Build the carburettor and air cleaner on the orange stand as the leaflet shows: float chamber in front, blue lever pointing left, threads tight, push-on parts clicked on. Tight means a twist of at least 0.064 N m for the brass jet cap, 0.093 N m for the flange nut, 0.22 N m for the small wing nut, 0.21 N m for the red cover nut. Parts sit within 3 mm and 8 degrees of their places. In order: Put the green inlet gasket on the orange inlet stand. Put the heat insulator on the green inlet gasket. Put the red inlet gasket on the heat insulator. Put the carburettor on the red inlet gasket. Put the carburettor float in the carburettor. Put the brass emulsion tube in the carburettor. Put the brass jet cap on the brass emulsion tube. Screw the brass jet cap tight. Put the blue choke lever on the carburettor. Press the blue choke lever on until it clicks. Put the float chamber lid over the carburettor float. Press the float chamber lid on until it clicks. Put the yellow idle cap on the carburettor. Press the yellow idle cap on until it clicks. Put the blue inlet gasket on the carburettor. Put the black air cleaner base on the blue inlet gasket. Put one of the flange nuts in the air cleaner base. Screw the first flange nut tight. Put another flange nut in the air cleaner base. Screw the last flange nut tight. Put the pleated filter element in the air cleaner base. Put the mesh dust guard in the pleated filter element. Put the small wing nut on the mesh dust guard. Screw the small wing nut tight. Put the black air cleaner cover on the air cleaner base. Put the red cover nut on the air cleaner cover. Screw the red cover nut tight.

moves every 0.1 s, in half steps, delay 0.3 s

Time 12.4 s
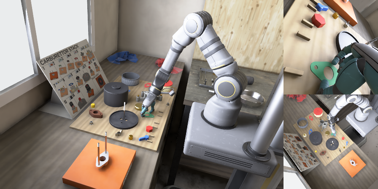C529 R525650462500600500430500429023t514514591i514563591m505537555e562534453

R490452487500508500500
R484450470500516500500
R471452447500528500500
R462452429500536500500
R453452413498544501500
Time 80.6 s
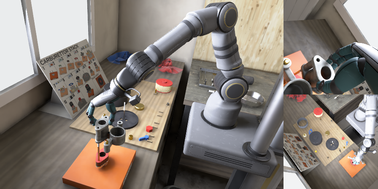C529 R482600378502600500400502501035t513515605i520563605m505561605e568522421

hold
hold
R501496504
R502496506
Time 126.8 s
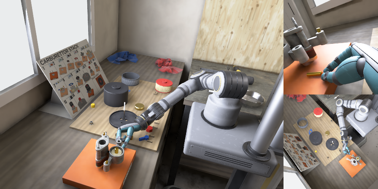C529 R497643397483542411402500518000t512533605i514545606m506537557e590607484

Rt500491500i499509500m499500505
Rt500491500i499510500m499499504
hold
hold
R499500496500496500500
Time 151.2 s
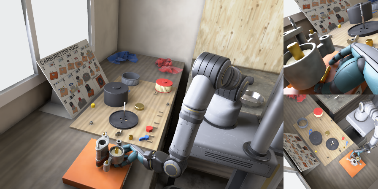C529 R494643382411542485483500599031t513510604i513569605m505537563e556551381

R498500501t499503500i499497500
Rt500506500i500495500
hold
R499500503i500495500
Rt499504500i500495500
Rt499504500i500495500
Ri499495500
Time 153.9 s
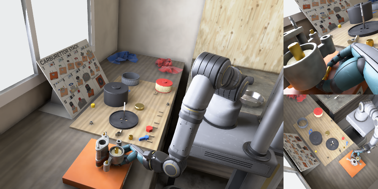C529 R494643382411542485483500599020t513517605i513562606m506536561e556551381

hold
R507500502m500500499
R514498503499500498500
R523496504502500493500
R529494508502498489500
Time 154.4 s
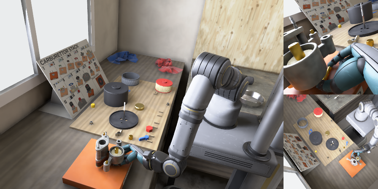C529 R493643382411542485483500599020t513517605i513562606m506537558e556551381

R532492511504492477500
R534492515507486467500
R531492518509482462500
R523494519511480461500i500498500
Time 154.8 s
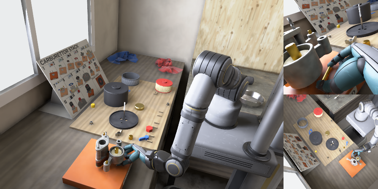C529 R496643382412545485483500599019t513517605i513560605m506537558e557550381

R516492519510476464500t499500501i499501501m500500505
R510494520510474466500t499502501i499499501
R506496515508478476500t499504500i500497500
Rt500506500i501495500
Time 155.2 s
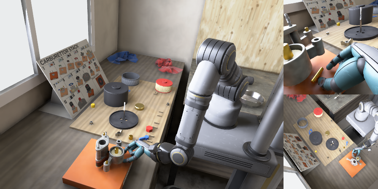C529 R502642384422560480475500597011t513522604i513555604m506536557e559542387

Rt500506500i501495500
Rt500505500i500496500
Rt500505500i500495500
Rt500505500i500495500
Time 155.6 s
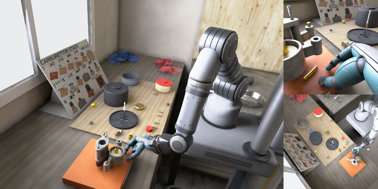C529 R503642386435572475464500593007t513525605i513553605m506536562e561536392

Rt500505500i501495500
Rt500502500i500497500
R502498493499510503500t500492500i499508500
R503496481499524503500t500485500i499514500
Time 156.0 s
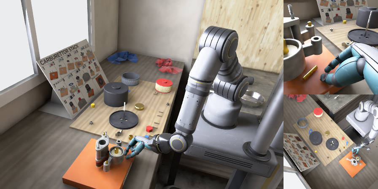C529 R503642386436572474463500593000t513531605i513548605m506536562e561536392

R504496471498536505500t500483500i499517500
R504496466498542507500
R505498468497544510500
R505498470498544511500
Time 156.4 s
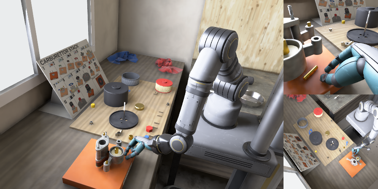C529 R503642385434571477467500594004t513527605i513552606m506537562e561536391

R505498474499542513500
R504500477499542513500
R503500480500540515500
R502500482502540516500
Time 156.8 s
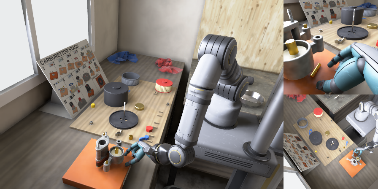C529 R504641380427568492489500599022t513516605i513563606m506537562e560541387

R500502485503538518500
R501502487503538518500
R501502491505538517500
R499502492505538519500
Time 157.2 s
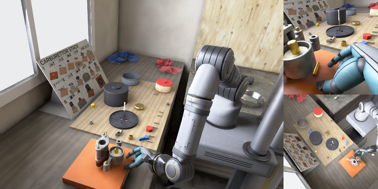C529 R504641377422562509511500599022t513515605i512563606m506537562e558547383

R498502494508536520500
R497504497509536522500
R488506503511536523500
R478510511512536525500
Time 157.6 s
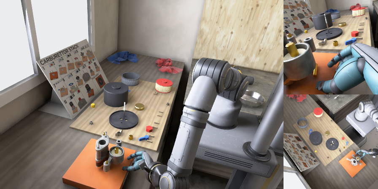C529 R504641376420554526531500595022t513515605i512563606m506537562e557555379

R472510515511528522500
R471508518508518514500
R475506518
R479504517
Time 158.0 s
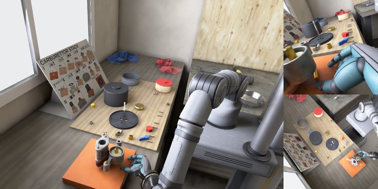C529 R503642376421542545549500587022t513515605i512563606m506537562e555566375

R481502516
R484502513
R488500509
hold
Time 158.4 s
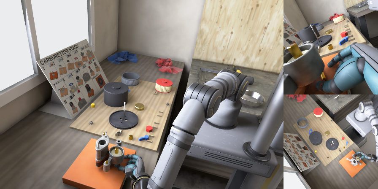C529 R499643379423536553556500583022t513515605i512563606m506537562e553572375

hold
hold
R501500504500494500500t500503500i500498500
R501500504499490498500t500505499i500496499
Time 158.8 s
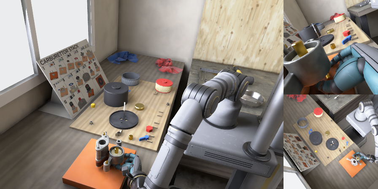C529 R497643380423536552556500583022t513515605i513563606m506537562e552573376

R502498506499484498500m500500498
R504498505499482498500i500496499
R504498505499482498500i500498500m500500498
R504500505499482498500
R502500506499482498500m500500499
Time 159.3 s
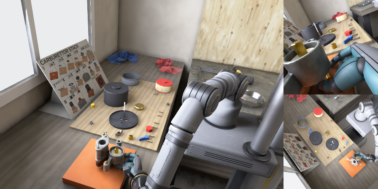C529 R497643380421536549553500585017t513519604i513561605m506536562e553571376

R502498506500482500500t500502501i500497501m499500502
R502498506498482501500t500503500i500496500
R504498505498484501500t500504500
R501500504499488498500t500504500i500495500
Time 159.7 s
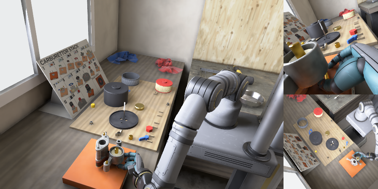C529 R497643380417537541544500590015t513520604i513559605m506536560e554567376

Rt500501500i500497500
Rt500501500m500500499
Rm500500501
R501498502t500502500i500497499m500500499
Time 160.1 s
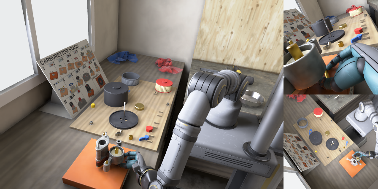C529 R497643381413537533536500593010t513524604i513555605m505536562e555564376

Rt500501500i499499500m500500501
Rt500502500i500498500m500501500
Ri500498500m500500499
Rt499500500i499500500m499500500
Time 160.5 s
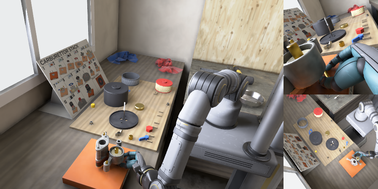C529 R497643381413538532535500594008t513525604i514553605m505536562e555563376

Rm500500501
Ri499502500m500500501
hold
R501500502498498501500
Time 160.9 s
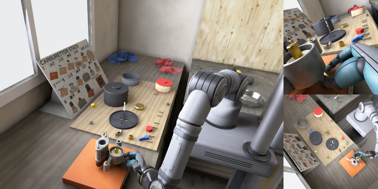C529 R497643381413538532535500594005t513526604i514551605m505537562e555563376

R501500504498496501500
R505498507499494498500
R508498510499490496500e510482498
R511498513498486494500
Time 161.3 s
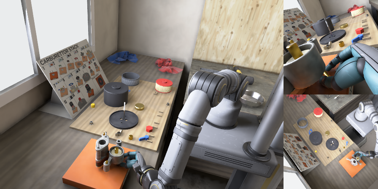C529 R497643381413538532535500594006t513526604i514552605m506537563e555563376

R512498515498484494500
R513498516497482493500
R514498518499480492500
R514498518499480492500
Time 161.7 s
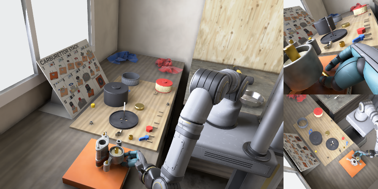C529 R498643381412539528530500595007t513525604i514552605m506537563e556561376

R514498518499482492500t500501500
R512500515500486494500
R509500512499490496500
R506498509499492498500
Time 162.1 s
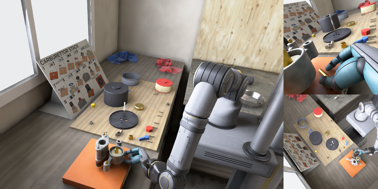C529 R500643383411542520522500598007t513525604i513553605m506537563e558556377

hold
hold
hold
hold
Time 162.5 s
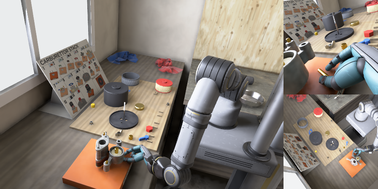C529 R502643385411545512513500599006t513526604i514553605m506537563e559553378

hold
hold
R495500504
R490500508500498500500
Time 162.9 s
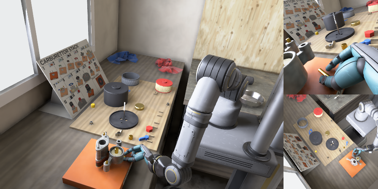C529 R502643385411545511512500599006t513526604i513553605m505537563e559552378

R487500511500496500500
R491500514499494498500
R493500516499492498500
R498500516499492498500
R501498519500492500500
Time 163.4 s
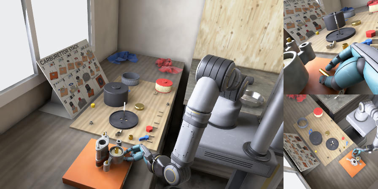C529 R501643386411545510511500599006t513526604i514553605m506537563e559552379

R505498517500490500500t499500500
R507498519499490498500
R509500518500490496500
R509498518
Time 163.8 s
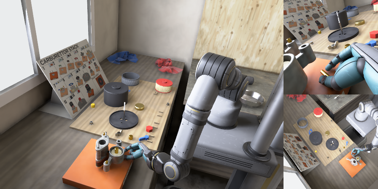C529 R501643388411546507507500600006t513526604i514553605m506537563e559551379

R508498516500494496500
R508498516
R508500514499494496500
R508500514500496496500
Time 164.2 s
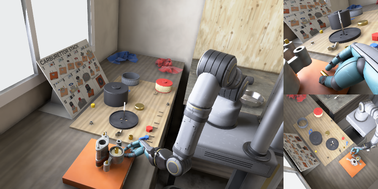C529 R502643390412547502502500600007t513526604i514553605m506537563e559549380

R507500512500496496500
R506500509500498496500
hold
hold
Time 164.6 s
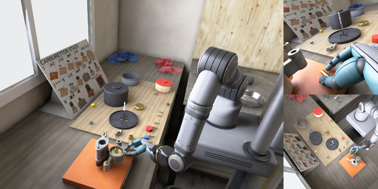C529 R503643392413548500500500600007t513526604i514553605m506537563e560547381

hold
R499496503499494487500
R499494503501488476500
R497492503501482465500
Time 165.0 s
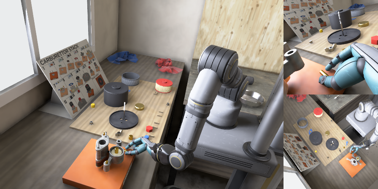C529 R504643393413550499499500600007t513526605i514553605m506537563e560546382

R497492503503480463500
R497494503503478464500
R496494501505476468500
R496496501505476474500
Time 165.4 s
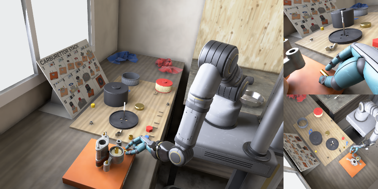C529 R504643393417556496495500600007t513526604i514553605m506537563e560543385

R497496503503474481500
R500498504503472486500
R500498504502470489500
R500498506503470490500
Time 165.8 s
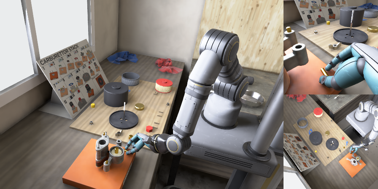C529 R504642392431572488482500598006t513526604i513553605m506537563e561537390

R498498505502468493500
R498498505502466493500
R498498505502464495500
R498498505502462495500
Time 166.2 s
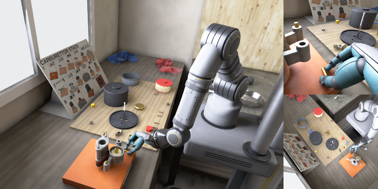C529 R504642393439577479467500594006t513526604i513553605m506537563e562534393

R498500505502460495500
R498498505503458497500
R498500505503458497500
R498498505501456497500
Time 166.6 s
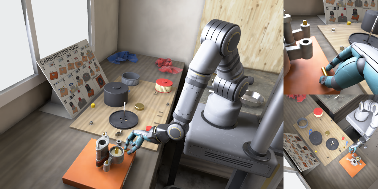C529 R504642393447579469450500587006t512526604i513553605m506537563e563532396

R498498505501454497500
R496498506501452497500
R498500505502454499500
R497500503500466500500
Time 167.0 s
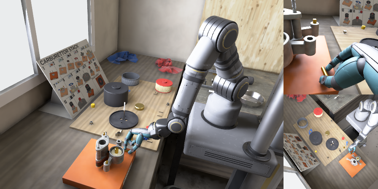C529 R504642393455580461434500575006t513526604i513553605m506537563e562530400

hold
hold
R501500502500496500500
hold
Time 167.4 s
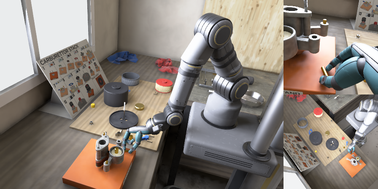C529 R504642393467581451417500555006t512526604i513553605m506537563e560530406

hold
hold
R501492502
R500486500501502497500t500496500i499503500
